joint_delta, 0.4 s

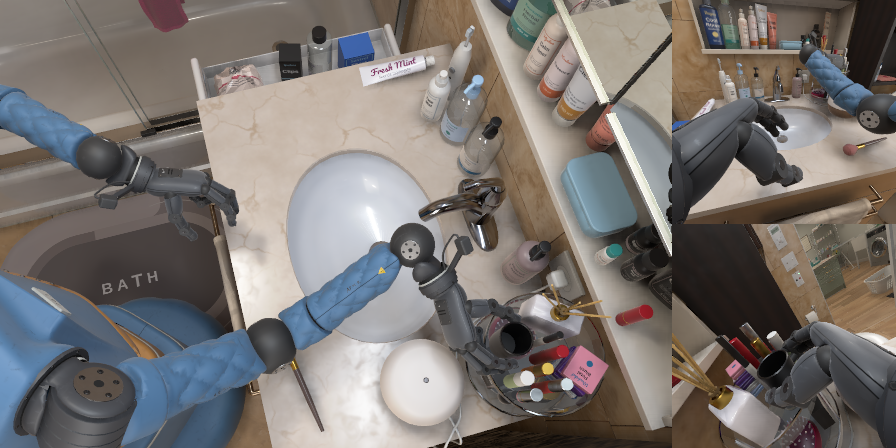R joints 42 21 21 76 -70 -93 138, 454 -714 211, 26 -90 -36, -96 -29 2, 55, tips 18 9 124, 27 82 125, 6 80 125, -13 42 58. L joints 71 17 -84 110 45 -38 71, 388 -168 150, -28 -59 -75, -76 62 -20, 62, tips 17 -8 124, 27 -86 125, 6 -86 124, -13 -40 67. Torso joints 354. Camera 209 -524 1172, 27 15 -95, 50 -87 1

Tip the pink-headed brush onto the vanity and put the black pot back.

R498497499509498496496502t499501500i501502500m500503500r500498507 L500500500500500500500499t500500500i500500500m500500500r500500500
